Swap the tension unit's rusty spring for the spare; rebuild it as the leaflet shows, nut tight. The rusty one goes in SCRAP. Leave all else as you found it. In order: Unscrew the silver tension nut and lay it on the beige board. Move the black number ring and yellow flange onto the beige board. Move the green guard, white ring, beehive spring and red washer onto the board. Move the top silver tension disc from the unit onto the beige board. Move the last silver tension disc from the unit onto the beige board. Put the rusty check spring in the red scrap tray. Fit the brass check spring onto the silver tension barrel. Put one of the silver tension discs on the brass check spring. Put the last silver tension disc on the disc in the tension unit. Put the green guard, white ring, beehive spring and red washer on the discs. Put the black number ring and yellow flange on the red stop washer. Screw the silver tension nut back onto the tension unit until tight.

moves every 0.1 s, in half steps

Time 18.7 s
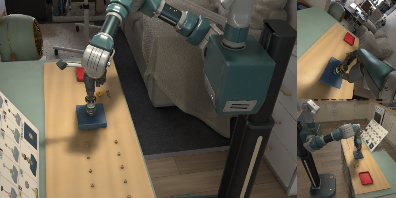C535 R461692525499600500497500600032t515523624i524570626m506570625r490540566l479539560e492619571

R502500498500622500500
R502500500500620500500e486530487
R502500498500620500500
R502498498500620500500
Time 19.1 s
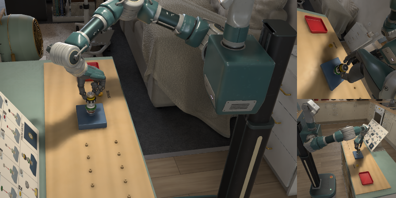C535 R461692525499600500576500565032t515523624i524570626m506570625r490540566l479539560e490625569

R502498500500622500500
R502500500500622500500
R502500500500622500500t500501500i500498500m500499500
R502498500498622502500t500507500i500494500m500493500
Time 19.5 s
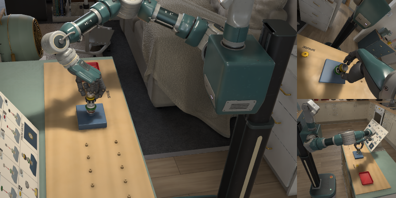C535 R460692526500600501598500482032t515523624i524570626m506570625r490540566l479539560e490628582

R504498500498620502500t500506500m500495500
R504498500498586500500i500494500m500495500
R504498498498538500500t499504500i500494500m500495500
Rt499504500i500494500m500499500
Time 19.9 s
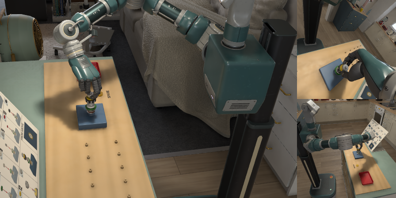C535 R461692526501600500570500429020t515529625i524564626m506564626r490540566l479539560e495625596

Rt500502499i500498499
Rt501508497i499497498m500498498r500501499l500501498
Rt502513496i499494498m500495498r500500497l500500497
Rt502514496i499492498m500494498l501500497
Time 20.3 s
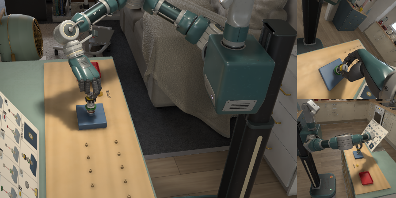C535 R461692526500600500570500429018t515530624i524563626m506563625r490540565l479539558e495625597

Rr500500497l501500497
R502498498500466500500t502514496i498491497m500494498r500500497e487504467
R502498498500416502500l500500498
R502500496500386500500r499500497l500500498
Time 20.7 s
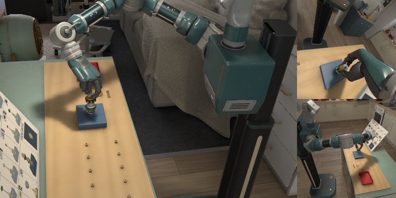C535 R461692526500600500587500451016t516531624i524562626m506562625r491540561l479539555e492626590

R502500496500380500500
R502498498502380500500t500514496m500496498r500501497l500501498e485506413
R502498498502380502500
R502498498502378500500
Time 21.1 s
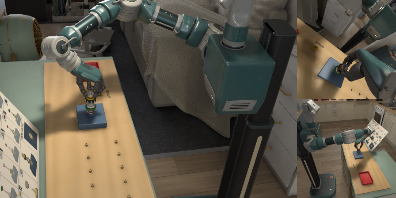C535 R461692525500600500593500536016t517531624i524563626m506562625r490541558l479540553e489628573

R504498498500378500500t499513496m500495498r499501498l500501498e505482462
R504498498500380500500
R504498498500380502500
R502498498500378502500t499513496r500502499l500501499
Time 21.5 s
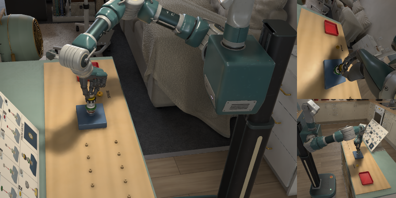C535 R461692525500600499531500595016t517531624i524563626m506562624r490541556l478541551e490624569

R502498498500378502500e523448523
R502498498500380502500e529444535
R504498498500380500500
R502498500500380500500
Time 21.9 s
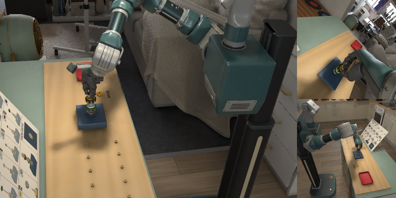C535 R461692525500600500445500584016t516531624i524563626m506562625r490543556l478542551e495615578

R502498500500380500500
R504498498500380500500
R504498498498380500500
R504498498498386500500
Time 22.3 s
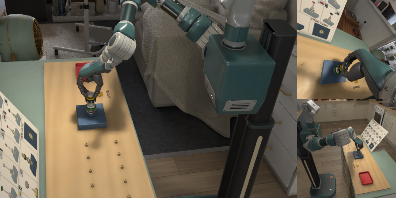C535 R461692526501600501401501511016t516531624i524562625m506562625r490543556l478542551e501617600

R504498498498394500500
R504498498498402500500e531536575
R502498498498414500500
R502498498498422500500
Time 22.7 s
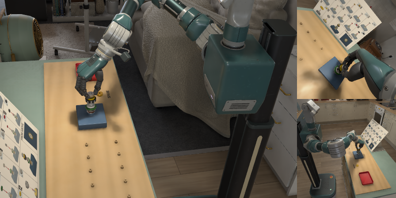C535 R461692526500600501419501442016t516531624i524562625m506562625r490543556l478542551e506624616

R502498498498430500500t500509498i499494499m500497499
R502498498498454500500t500503500i500498500m500499500
R502498498498478500500t500499500i500501500m500501500
Rt500499500i500502500m500502500
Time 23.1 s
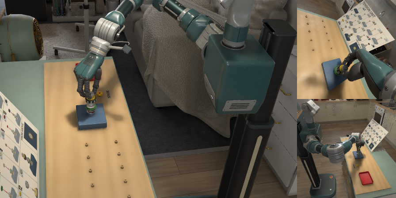C535 R461692526500600500444500417018t515529625i524563626m506563625r490543556l478542551e507629620

Rt500499499i500503499
Rt500498500i500503500m500503500
Rt500495500i500507500m500506500r500499502l500499501
Rt500495500i500505500r500498504l500499503
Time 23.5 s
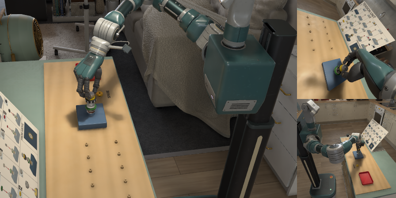C535 R461692526500600500444500417025t515527624i524567626m506566625r490543556l478542551e507630620

Rr500499503l501498506
R502498498500506500500r500499506l500499504
R502500498502532500500r500499505
R504500498502558500500r500500504l500500502e497480486
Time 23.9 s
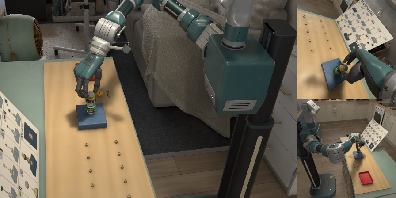C535 R461692526500600500437500423032t515523624i524570625m506570625r490541562l478540556e507628619

R504498498502572500500r500500502e487496481
R502498498500584500500r500500502
R500500498500594500500l501500502
R502498494502604502500
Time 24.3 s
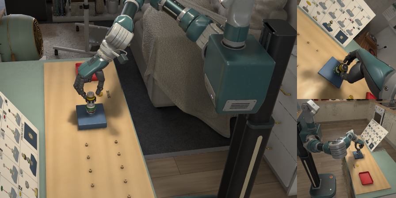C535 R461692526501600500404501472032t515523624i524570625m506570625r490541565l478540558e503625612

R502500496502614500500r500500501e462464398
R502500496502620500500l500499501
R502500498502622500500
R504500498504622500500
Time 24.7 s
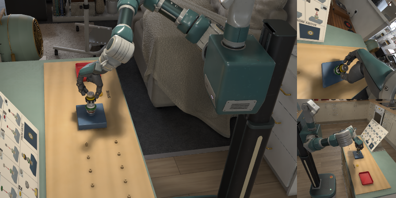C535 R461692525500600499416500554032t515523624i524570625m506570625r490541566l479539559e495620590

R504500498504622498500e484488397
R504500498502622498500
R502498498502622500500
R502500498502622500500
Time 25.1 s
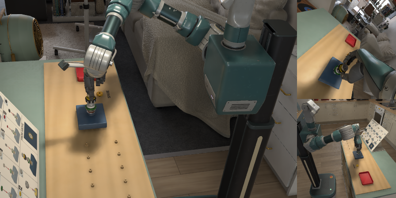C535 R461692526500600500490500599032t515523624i524570625m506570625r490541566l478539559e492621573

R502500498500622500500
R502500498500622500500
R502498500500622500500
R502498500500620500500e493522520
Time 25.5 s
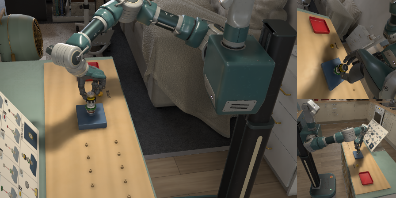C535 R461692525500600500571500570032t515523624i524570625m506570625r490541566l478539559e489628570

R502498500500620500500
R502500498500622500500
R502500500500622500500
R502500500500620502500t500504500i499495500m500496500e521488589
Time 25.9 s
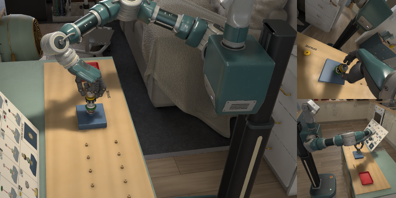C535 R460692526500600501599500488032t515523624i524570625m506570625r490541566l478539559e489630581

R504498500500622502500t500510500i499489500m500490500
R504496498498600502500t500504500i500495500m500496500
R504498498498552502500t500504500i500494500m500495500
Rt500501500i500498500m500499500
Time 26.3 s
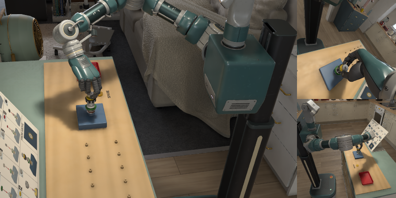C535 R461692526500600501570500429021t515528624i524564626m506564625r490541566l478539559e495626597

Rt501507499i499495499m500496499r500500499l501500499
R502498498498500500500t501513497i499494498m500495498r500500497l501500497
R502498500t501514495i499493497m500494497
R502500500500478500500t501515495i499491497m500493497r500500497
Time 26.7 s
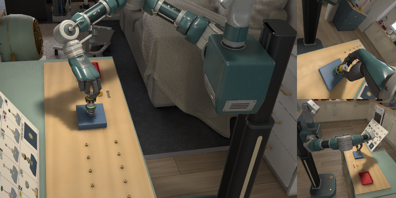C535 R461692526501600500570500429017t515530624i524562626m506562625r490540564l479539557e495626597

R502498498500432502500t502514496r500500497l501501497
R502498498500394502500e467516411
R502498498500380500500r500500497
R504498498502380500500m499493498r500500497l500500498
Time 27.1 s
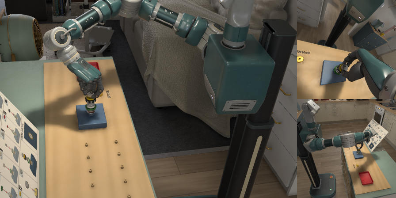C535 R461692525500600500599500486017t515531624i524563626m507562625r490540561l480540554e490629582

R504500498502380500500
R502500498502378500500r500501497l500500498e498492436
R502498498502378500500
R502498498502380500500
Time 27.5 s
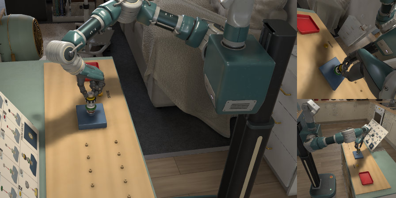C535 R461692525500600500573500568016t516530624i524562626m506561625r491541557l479540552e489628570

R502500498500380500500t500514496m500495498r499501499l500501499e510474496
R502498498500380500500
R502498498500380500500e523448519
R502500498500380500500r500501499l500501500
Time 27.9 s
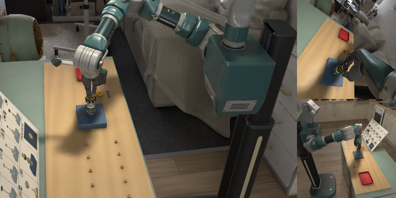C535 R461692526500600500494500600016t515530624i524562626m506561625r490542557l479541551e492620572

R504498500500380500500e524462557
R504498500500380500500
R504498498500380500500e518504597
R504498498498380500500
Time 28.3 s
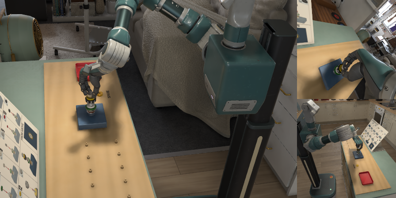C535 R461692526500600501418500558016t515530624i525562626m506561625r490543556l478542551e497616587

R502498500498380500500
R504498498500384500500e534532611
R504498498500392500500
R504498498498398500500e535536583
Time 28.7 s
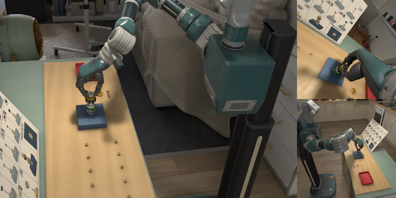C535 R461692526500600502403500477016t515531624i525562626m506561625r490543556l478542551e503622609

R502498500498410500500
R502498500498420498500
R502498498498426498500t500511497
R502498498496446498500t500505499i499496499m500498499
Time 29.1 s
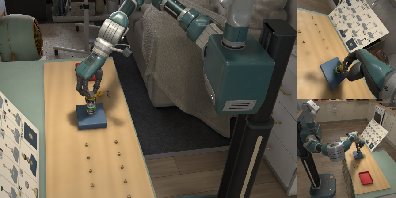C535 R461692526500600501435501424016t515531624i525562626m505562625r490543556l478542551e507628619

R502498498498472500500t501500500i500501500m500501500
R502498498500490500500t500499500i500502500
Rt500499500i500502500m500502500
Rt500498500i500502500m500502500
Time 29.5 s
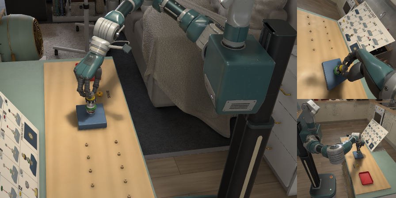C535 R461692526500600501445500417020t515529624i525564626m505564625r490543556l478542551e507631620

Rt500496500i500505500m500505500r500500501
Rt500494500i500506500m500506500r500498503l500498504
Rt500496500i499505500r500498506l500499503
Rm501503500r500499504l501498506
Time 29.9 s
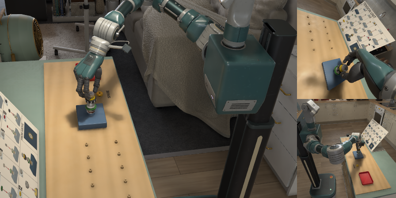C535 R461692526500600500445500417031t515524624i524570626m505569625r490541559l478540554e507631620

R502500498500506500500i499500500r500500503
R502500498500532500500r500500502l501499504
R504500498500558500500r500500502l500500502
R504498498500572500500r500500502l500500502
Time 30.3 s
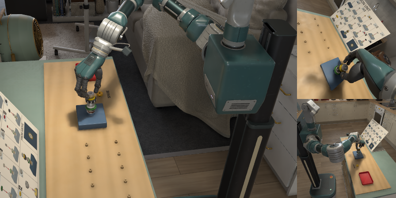C535 R461692526500600500428500431032t515523624i524570626m506571625r490541563l479539558e507628619

R502498498500582500500r500500502
R502500496500592500500r500500502
R502500496502602500500
R502500496502612500500r500500501
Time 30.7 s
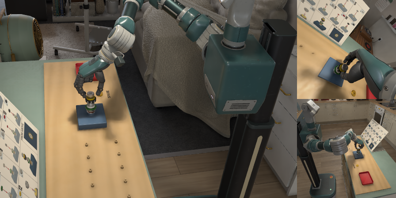C535 R461692526501600500401501489032t515523624i524570626m506571625r490541565l479539560e502622607

R502500496502618500500e462470388
R502500496502622500500
R502498498502622500500
R502500498502622498500e478504403
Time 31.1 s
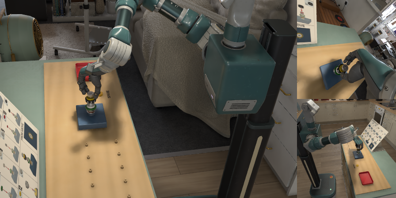C535 R461692526499600499428500570032t515523624i524570626m506571625r490541566l479539560e495618585

R504502498502622498500e488498405
R504500498502622498500e495494414
R504498496502622498500
R502498498500622498500
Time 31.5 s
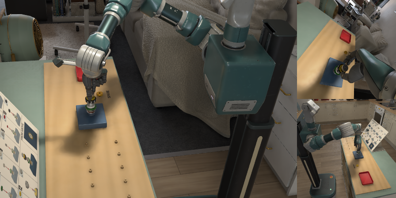C535 R461692525500600500510500600032t515523624i524570626m506571625r490541566l479539560e493618569

R500502500500622500500e483536481
R502500500500622500500
R504498498500620500500
R502498500500620500500
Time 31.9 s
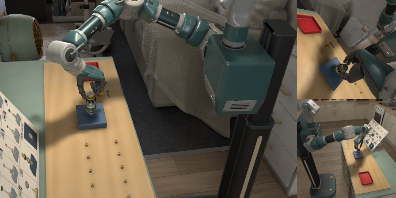C535 R461692525500600500584500555032t515523624i524570626m506571625r490541566l479539560e490624569

R502500500500622500500
R502500500500622500500
R502500500500622500500t500505500i500494500m500495500
R504498500498622502500t500510500m500490500
